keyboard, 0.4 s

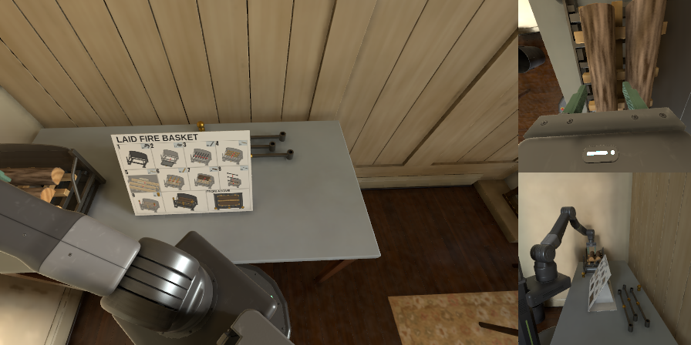R -770 621 352, -2 100 0, -2 0 100, 64. Base. Camera 810, 0 83 55, 100 0 0

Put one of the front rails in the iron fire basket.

> d61 r54 w51
